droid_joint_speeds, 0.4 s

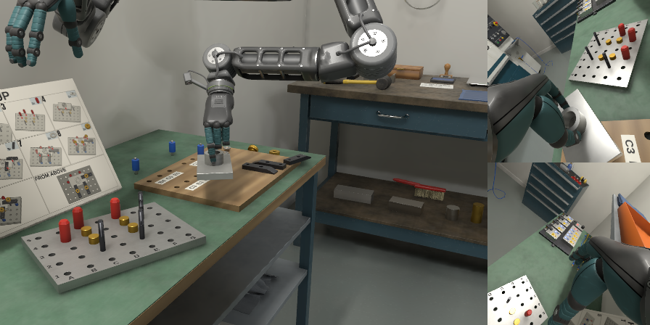R joints 47 7 -38 89 12 -93 37, 634 -48 370, 0 0 -100, 100 0 0, 96, tips 15 -12 123, 21 106 124, 4 106 125, -13 107 122. L joints 26 36 -87 122 -7 -99 105, 310 92 119, -1 1 -100, -93 -38 0, 23, tips 15 -20 124, 15 -72 125, 7 -44 64, -10 -41 57. Torso joints 553. Base. Camera 1303 565 471, -88 -35 -32, -38 93 1

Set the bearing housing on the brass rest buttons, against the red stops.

[0.00, 0.00, 0.00, 0.00, 0.00, 0.00, 0.00, 0.00, 0.000, 0.000, 0.000, 0.000, 0.000, 0.000, 0.000, 0.000, 0.000, 0.000, 0.000, 0.000, 0.39, -0.08, 0.08, -0.28, 0.37, 0.58, -0.65, 0.91, 0.000, 0.000, 0.000, 0.000, 0.000, 0.000, 0.000, -0.003, -0.004, 0.000, -0.003, -0.004, -0.002, 0.000, 0.000, 0.000]
